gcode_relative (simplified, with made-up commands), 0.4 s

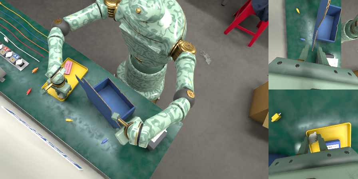R 678 -156 32, 17 2 -99, 15 -99 1, 30. L 652 236 234, -7 -38 -92, -98 20 -1, 30. Base. Camera 808 323 1078, -36 -17 -92, -60 79 9

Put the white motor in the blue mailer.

T1 G91 G1 X-3.9 Y-2.3 Z31.3 A0.0 B0.1 C1.0 S24.8
